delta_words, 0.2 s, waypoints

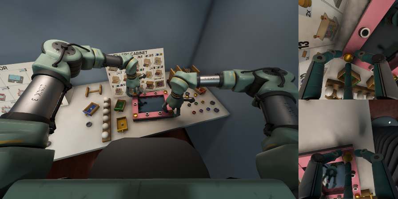R 138 522 339, 0 100 0, -57 0 -82, 36, tips 0 -26 147, 23 13 147, -23 13 146. L -104 522 487, 0 100 0, 91 0 -42, 36, tips 0 26 147, 22 -13 146, -23 -13 147. Base. Head 0 50. Camera 1377, 0 77 64, 100 0 0

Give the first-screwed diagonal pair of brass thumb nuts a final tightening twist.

R away 1 ccw 15 close 12t500509500i498499500m507496500 L near 1 ccw 15 close 12t500491500i493504501m501501500 B500500499 E499500
